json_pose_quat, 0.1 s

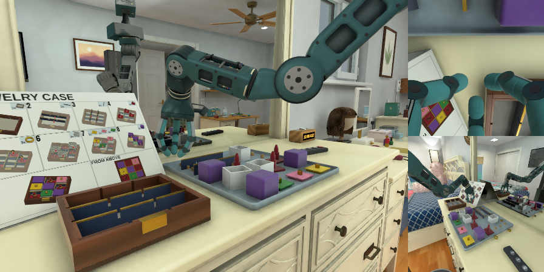R 547 276 97, 3 13 -99, -87 50 4, 22, tips 0 -20 152, 17 10 152, -17 10 152. Base. Camera -12 586 238, 79 -59 -15, -60 -80 -2
{"arm": {"position": [0.547, 0.276, 0.097], "rotation": [0.046, -0.500, 0.863, 0.048], "gripper": 0.022, "thumb": [0.000, -0.020, 0.152], "index": [0.017, 0.010, 0.152], "middle": [-0.017, 0.010, 0.152]}, "base": [0.000, 0.000, 0.000]}

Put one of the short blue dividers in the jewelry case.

{"arm": {"position": [0.579, 0.221, 0.096], "rotation": [0.037, -0.426, 0.902, 0.059], "gripper": 0.023, "thumb": [0.000, -0.019, 0.152]}}
